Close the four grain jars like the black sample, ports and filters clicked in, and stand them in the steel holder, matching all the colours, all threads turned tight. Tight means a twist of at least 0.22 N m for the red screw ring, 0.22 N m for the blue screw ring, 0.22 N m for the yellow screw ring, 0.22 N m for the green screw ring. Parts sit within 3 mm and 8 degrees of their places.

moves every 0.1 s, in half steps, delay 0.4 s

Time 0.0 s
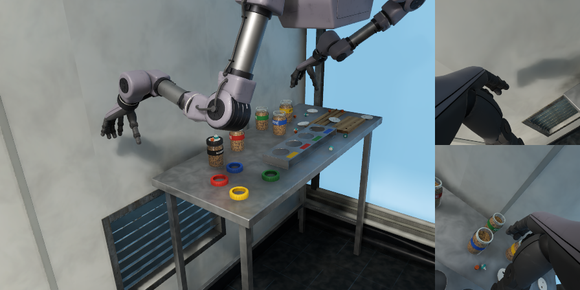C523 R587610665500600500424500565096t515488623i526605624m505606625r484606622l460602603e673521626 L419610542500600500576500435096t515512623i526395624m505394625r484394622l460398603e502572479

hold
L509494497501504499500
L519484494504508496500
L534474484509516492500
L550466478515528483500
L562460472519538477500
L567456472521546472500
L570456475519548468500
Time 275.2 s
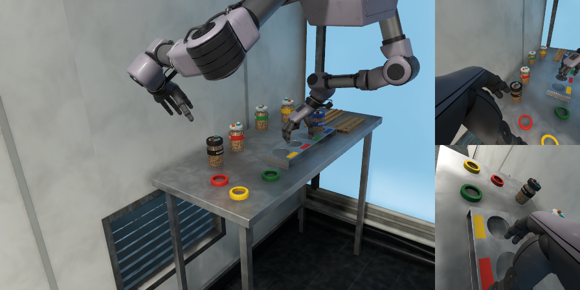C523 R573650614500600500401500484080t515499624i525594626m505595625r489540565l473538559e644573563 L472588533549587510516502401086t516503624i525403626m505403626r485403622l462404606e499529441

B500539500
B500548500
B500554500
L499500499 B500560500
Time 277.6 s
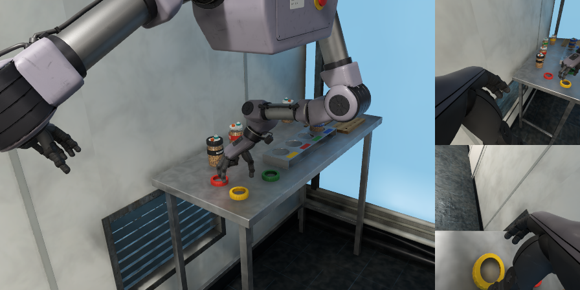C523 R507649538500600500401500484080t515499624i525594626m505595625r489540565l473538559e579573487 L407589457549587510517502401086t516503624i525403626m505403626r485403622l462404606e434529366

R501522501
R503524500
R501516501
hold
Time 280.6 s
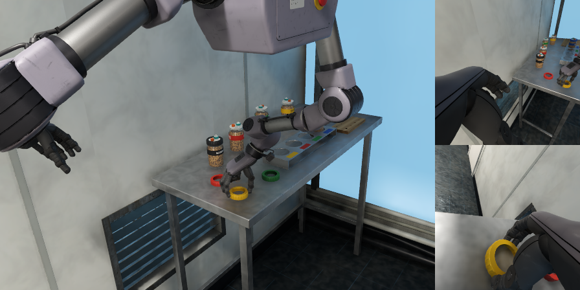C523 R508665539500600500401500485058t515512624i524585625m505586625r489540563l473538556e576575493 L407589457549587510517502401086t516503624i525403626m505403626r485403622l462404606e434529366

R492446573500464500500t503529494r500501497l500501498
R489438590500450500500
R490432600500440500500
R490432606500436500500r500501499l500501498
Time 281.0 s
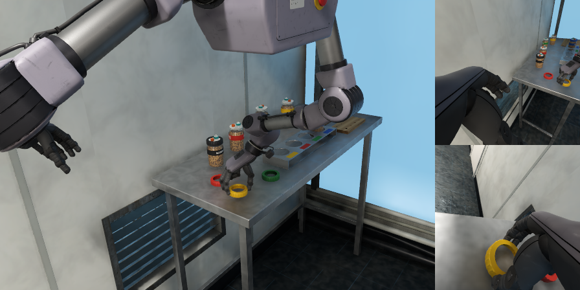C523 R507661542500600499402499480058t514512624i524585626m505586625r488541559l473538554e577576498 L407589457549587510517502401086t516503624i525403626m505403626r485403622l462404606e434529366

R490434603500436500500
R488436602500436500500
R488438599499440499500
R490446586499452499500
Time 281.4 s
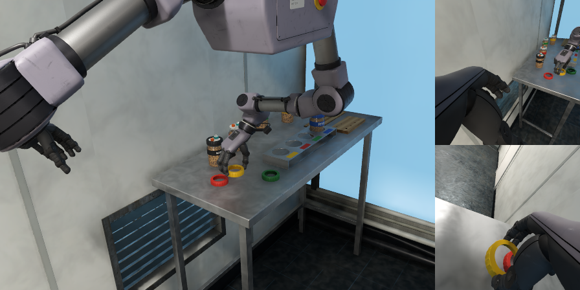C523 R506647561500600500416500445058t515512624i524585626m505586625r488542557l473539552e574577523 L407589457549587510517502401086t516503624i525403626m505403626r485403622l462404606e434529366

R491456569499462499500
R494468549500474500500
R495478532500484500500
R499490517
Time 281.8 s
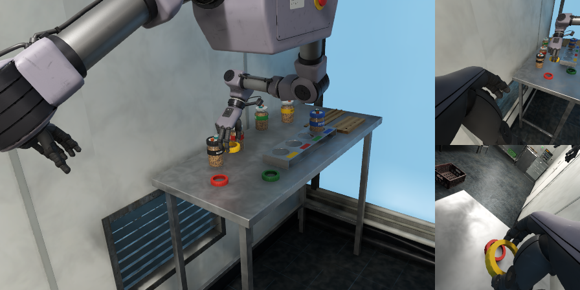C523 R503634582499600500448500414058t515512624i524585626m505586625r488543556l472540551e560572545 L407589457549587510517502401086t516503624i525403626m505403626r485403622l462404606e434529366

R498496507501498499500
R500500503
hold
hold
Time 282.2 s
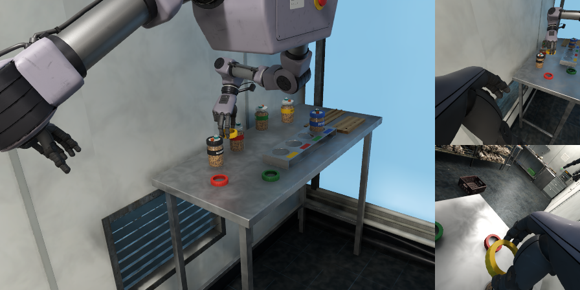C523 R502628592499600499464499407058t515512624i524585626m505586625r488543556l472540551e553569552 L407589457549587510517502401086t516503624i525403626m505403626r485403622l462404606e434529366

hold
B500499500
B500496500
B501489500
B501481500
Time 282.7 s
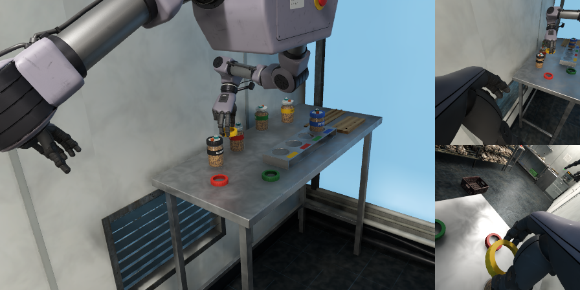C523 R502628592500600500464500407058t515512624i524585626m505586625r488543556l472540551e553569552 L407589457549587510517502401086t516503624i525403626m505403626r485403622l462404606e434529366

B502472500
B503465500
Rt504529494l500501500 B503458500
B503452500
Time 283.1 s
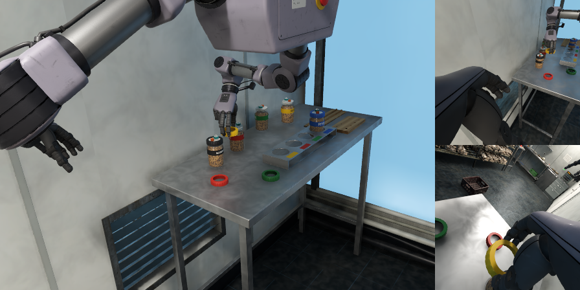C523 R504628595500600500464500407058t515512624i524585626m505586625r488543556l472540551e555569555 L409588460549587510517502401086t515503624i525403626m505403626r485403622l462404606e436529369

B504445501
B504441501
B505437500
B505433500
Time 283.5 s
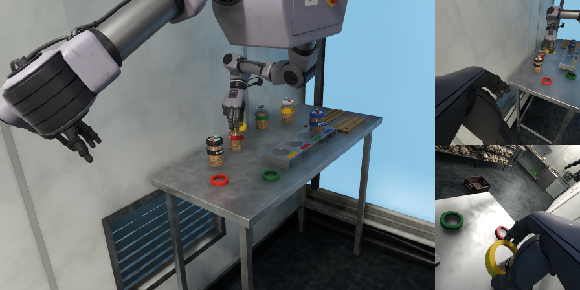C523 R515628609500600500464500407058t516512624i524585626m505586625r488543556l472540551e566569569 L419588474549587510517502401086t515503624i525403626m505403626r485403622l462404606e446529382

B505430500
B505427501
B505426501
B505425501
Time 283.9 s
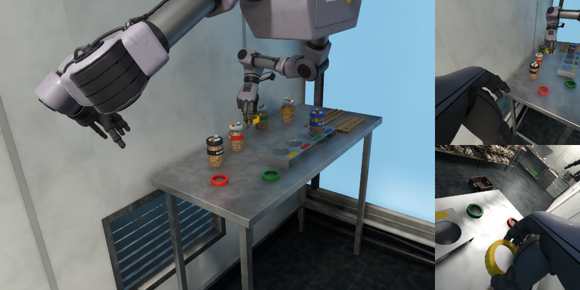C523 R530628630500600500464500407058t516512624i524585626m505586625r488543556l472541551e581569590 L435589495549587510517502401086t516503624i525403626m505403626r485403622l462404606e462529403

B505428500
B505429500
B505432500
B505434501
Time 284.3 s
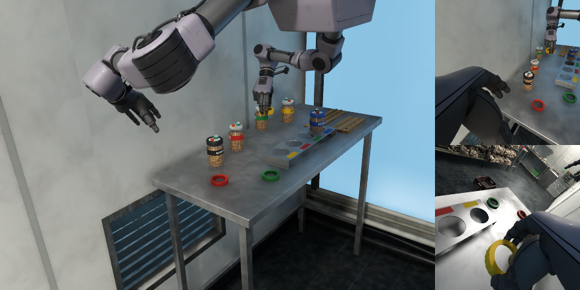C523 R549628655500600500464500407058t516512624i524585626m505586625r488543556l472541551e600569615 L454589520549587510517502401086t516503624i525403626m505403626r485403622l462404606e481529428

B504439501
B504444500
B504449500
B503456500
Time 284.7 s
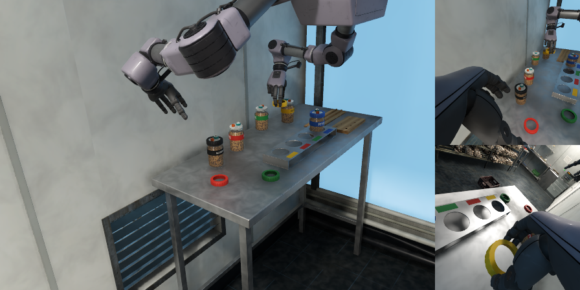C523 R566628679500600500464500407058t516512624i524585626m505586625r488543556l472541551e617569638 L471589543549587510517502402086t516503624i525403626m505403626r485403622l462404606e498529451

Rt501529494 B502463500
B502470500
B502478500
B501486500
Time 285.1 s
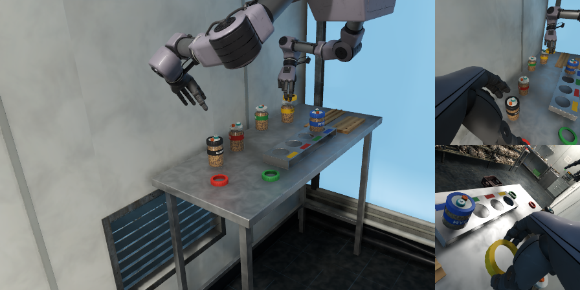C523 R579628696500600500464500407058t516512624i524585626m505586625r488543556l472541551e630569656 L484589560549587510517502402086t516503624i525403626m505403626r485403622l462404606e511529469

hold
hold
hold
hold
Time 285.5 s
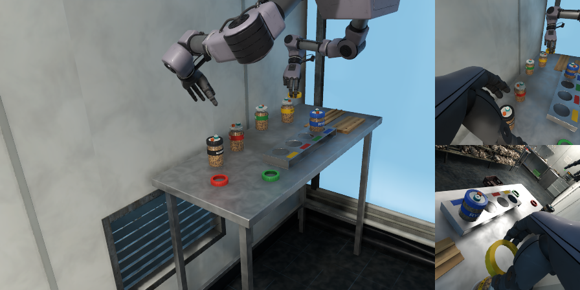C523 R585628705500600500464500407058t515512624i524585626m505586625r488543556l472541551e636569664 L490589569549587510517502402086t516503624i525403626m505403626r485403622l462404606e518529477

hold
hold
R493498510
R484500521
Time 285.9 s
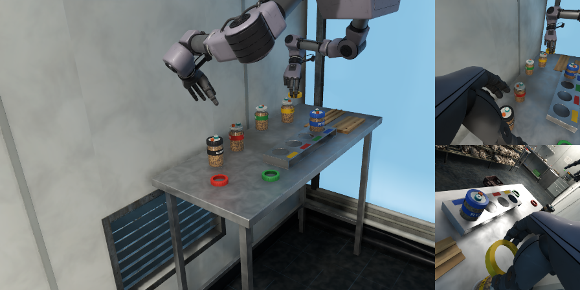C523 R585628704500600500464500407058t515512624i524585626m505586625r488543556l472541551e636569664 L490589568549587510517502402086t516503624i525403626m505403626r485403622l462404606e518529477

R471506533
R466514540
R471516536500502500500
R481514523
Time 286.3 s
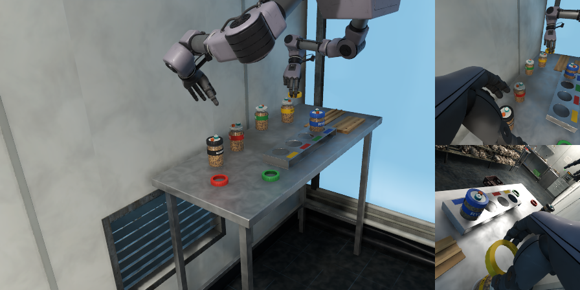C523 R584628706500600500464500407058t515512624i524585626m505586625r488543556l472541551e633568666 L490589568549587510517502402086t516503624i525403626m505403626r485403622l462404606e518529477

R493510510500500500500
R496506504t504529494
hold
hold
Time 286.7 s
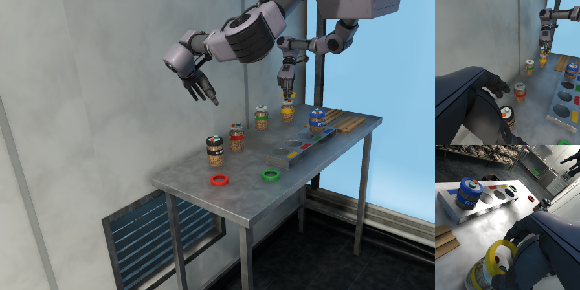C523 R578631713500600499464499407058t515512624i524585626m505586625r488543556l472541551e622563671 L490589569549587510517502402086t516503624i525403626m505403626r485403622l462404606e518529477

hold
R501502499503500497500
R499506496510500493500
R497510491514500492500
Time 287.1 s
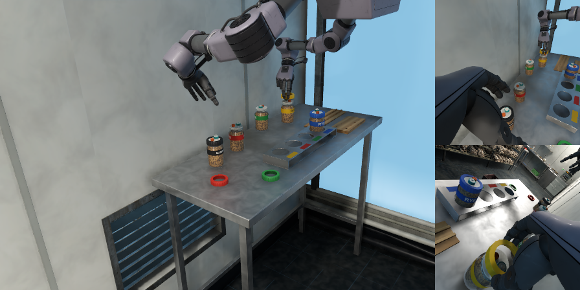C523 R577631714500600499464499407058t516512624i524585626m505586625r488543556l472541551e621562672 L490589568549587510517502402086t516503624i525403626m505403626r485403622l462404606e518529477

R496512490517500492500
R499510493517500492500
R499510493517500492500
R497510494514500495500
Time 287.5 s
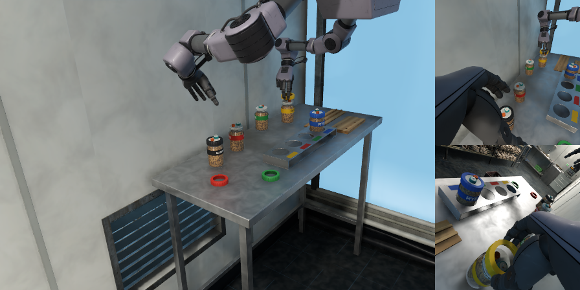C523 R577633713503600505464506407058t516512624i524585626m505586625r488543556l472541551e621564669 L490589568549587510517502402086t516503624i525403626m505403626r485403622l462404606e518529477

R497510497510500496500
R500508503
R501504507
R504504510494500503500t501529494m500485498
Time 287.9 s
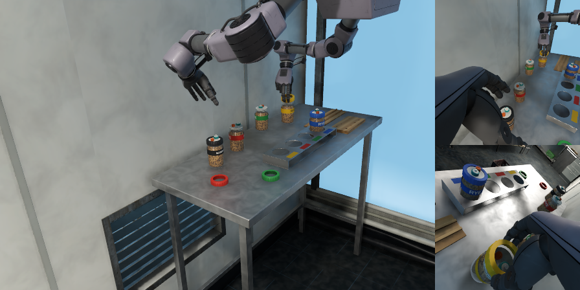C523 R577635712509598517465519408058t516512624i524585626m505586625r488543556l472541551e621568663 L490589568549587510517502402086t515503624i525403626m505403626r485403622l462404606e518529477

R504506510484500507500
R504508510476500509500
R503508509474500511500
R501508504480500508500
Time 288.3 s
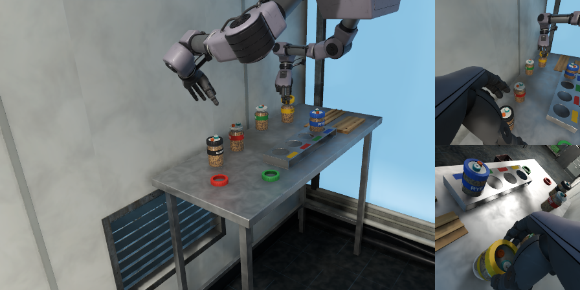C523 R577636713509598517465519409058t516512624i524585626m505586625r488543556l472541551e621567663 L490589568549587510517502402086t516503624i525403626m505403626r485403622l462404606e518529477

R501508501490500504500
hold
R501504499500500500500
hold
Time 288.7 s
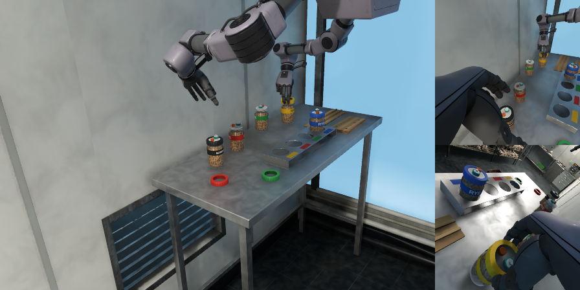C523 R578638714502600501464502407058t514512624i524585626m505586626r488543556l472541551e617560672 L490589569549587510517502402086t515503624i525403626m505403626r485403622l462404606e518529477

hold
R502510496t504534492i499482498m500482497
R504516493501500501500t505539490i498479497m500479496
R506518492t505539489
R507522490501506501500t504540489m500479495
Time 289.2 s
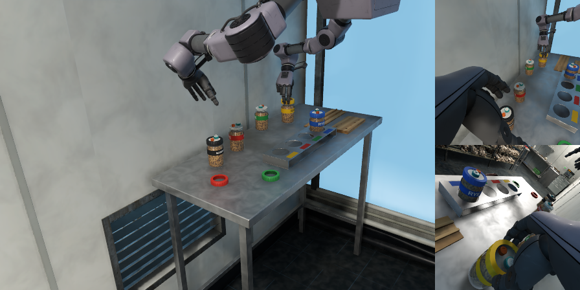C523 R578638714501600499464500407058t514512624i524585626m505586626r488543556l472541551e616559673 L490589569549587510517502402086t516503624i525403626m505403626r485403622l462404606e518529477

R507522488500534500500
R507522488501568499500
R507522488500596497500
R507522488499612499500
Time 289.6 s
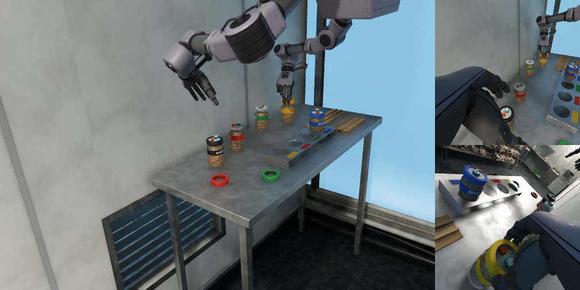C523 R578639714500600500463500407057t515513624i524584625m505586625r488543556l472541551e617560673 L490589569549587510517502402086t516503624i525403626m505403626r485403622l462404606e518529477

R507522488500622500500
R506522489500622500500
R505522487500624500500
R506522489500620500500
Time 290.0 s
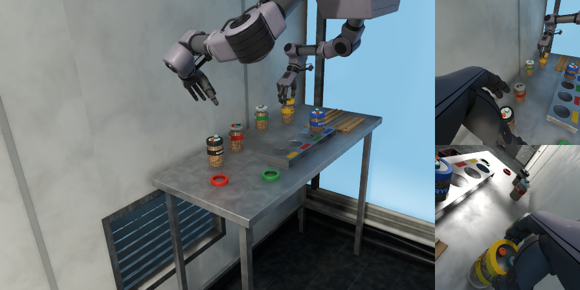C523 R578639713501600500416501446057t514512624i524584625m505585625r488543556l472541551e638569664 L490589569549587510517502402086t516503624i525403626m505403626r485403622l462404606e518529477

R506522489500618500500
R505522490499614499500
R505522490499612499500
R505522490499612499500
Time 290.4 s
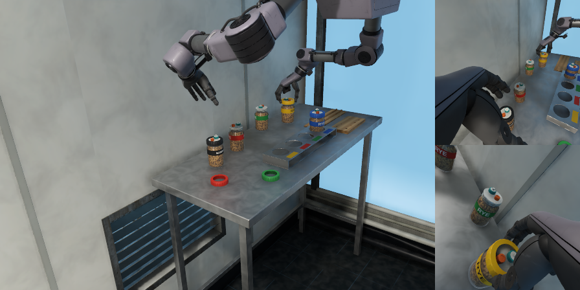C523 R577639713500600500404500529057t514513624i524584625m505585625r488543556l472541551e650576646 L490589569549587510517502402086t516503624i525403626m505403626r485403622l462404606e518529477

R505522490500614497500
R505522490499620496500
R505522490499620499500
R504522493499622499500
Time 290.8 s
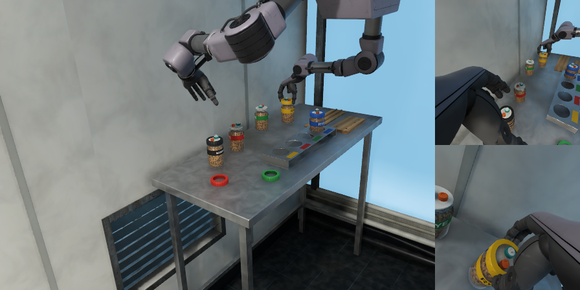C523 R577639713499600499454500589057t514513624i524584625m505585625r488543556l472541551e641579630 L490589569549587510517502402086t516503624i525403626m505403626r485403622l462404606e518529477

R506522492497612497500
R506522492497600497500
R504514493497568497500
R502504496497532497500t504539490i499481498m500481496
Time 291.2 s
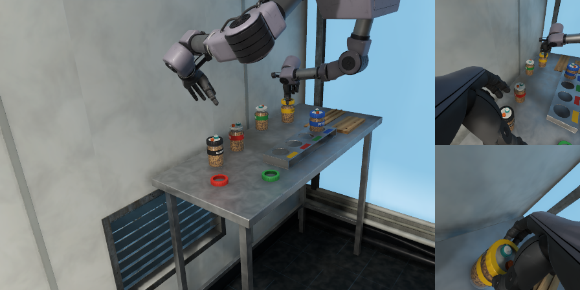C523 R576639714498600500537500593057t514512624i524584625m505585625r488543556l472541551e622578630 L490589569549587510517502402086t516503624i525403626m505403626r485403622l462404606e518529477

R500500497t502519498i499491500m500490499
R500502497500502500500t500499500i500499500m500499500
R501502499i500501500m500500499
Rm500501500
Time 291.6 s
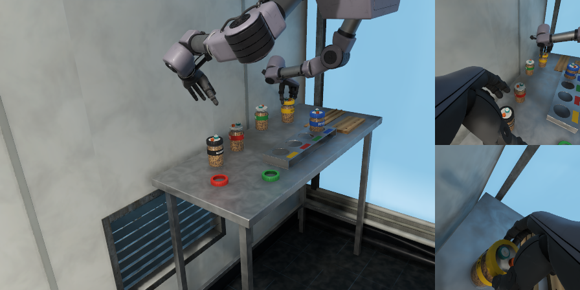C523 R576639714499600500577500564057t514512624i524584625m505585625r488543556l472541551e611573638 L490589569549587510517502402086t516503624i525403626m505403626r485403622l462404606e518529477

Rt500501500i500501500
Rt500499500i500501500m500501500
Rt500495500i500505500m500505500r500500501l500500501
Rt501491500i501507500m500508500r500499505l500499504
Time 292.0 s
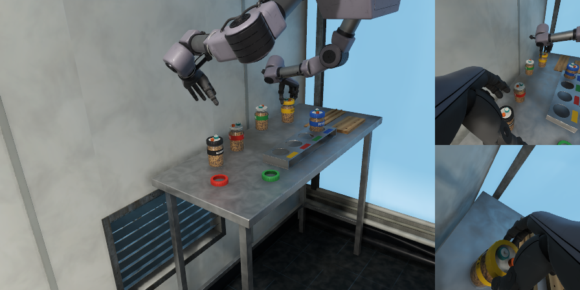C523 R576639714499600500577500563062t514510624i524586625m505588625r488543556l472541551e611573638 L490588568549587510517502402086t516503624i525403626m505403626r485403622l462404606e518529477

Rt501494500i500505500m500505500l501497505
Rt501498500i500501500m500501500r500499505l501498506
R500500500500480500500t501498500i500502500m500503500r500499505l500498505
R499500499500450500500m500502500
R500502497500420500500i500501500m500501500r500499503
R500500497500400500500t500499500m500498500
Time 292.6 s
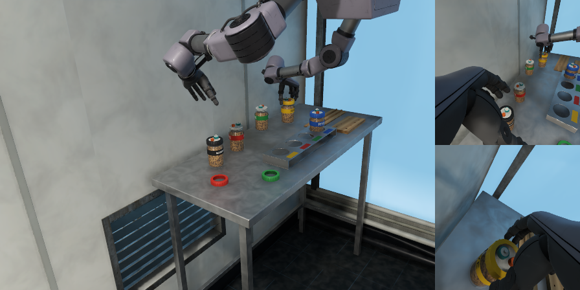C523 R576639714499600500577500563076t514502624i525592625m505594625r488542561l473538555e611573638 L490588568549587510517502402086t516503624i525403626m505403626r485403622l462404606e518529477

R503500497500392500500
R503500497501390501500
R501498499501386501500
R503498500500386503500
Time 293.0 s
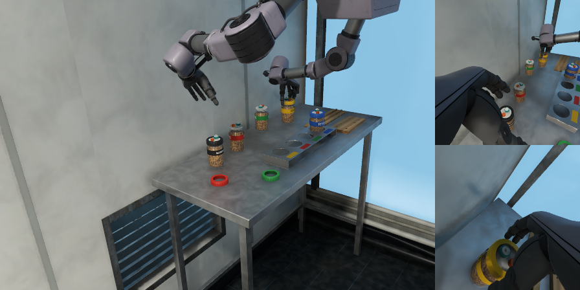C523 R576640713500600499545501589079t515501624i525594625m505595625r489540565l473537559e622577630 L490588568549587510517502402086t516503624i525403626m505403626r485403622l462404606e518529477

R501498501500388503500
R503498500500388503500
R501498501499388501500
R501498501499388501500
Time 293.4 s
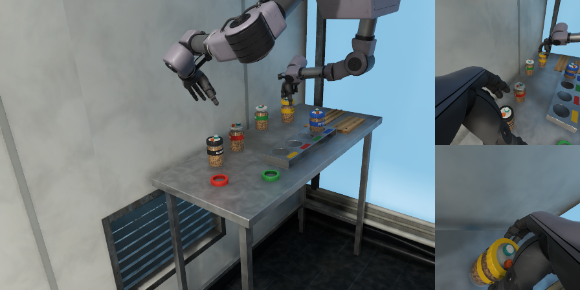C523 R577640713501600499466501594078t515500624i525593625m505594625r489540566l473537559e639579630 L490589568549587510517502402086t516503624i525403626m505403626r485403622l462404606e518529477

R500498503499384501500
R500498503497386503500
R500496503497388503500
R500496503499386501500
